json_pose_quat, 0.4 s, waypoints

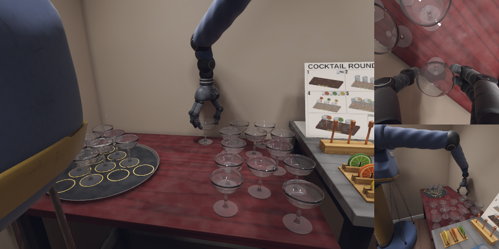R 952 -194 107, 0 -1 -100, -63 78 -1, 75, tips 0 -52 177, 15 41 178, -15 50 178. Camera -13 -315 446, 92 20 -34, 21 -98 -3
{"arm": {"position": [0.952, -0.194, 0.107], "rotation": [0.000, -0.333, 0.943, -0.003], "gripper": 0.075, "thumb": [0.000, -0.052, 0.177], "index": [0.015, 0.041, 0.178], "middle": [-0.015, 0.050, 0.178]}}

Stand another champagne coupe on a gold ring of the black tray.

{"arm": {"position": [0.952, -0.194, 0.123], "rotation": [0.000, -0.335, 0.942, -0.002], "gripper": 0.060, "thumb": [0.000, -0.041, 0.176], "index": [0.015, 0.032, 0.177], "middle": [-0.015, 0.042, 0.178]}}
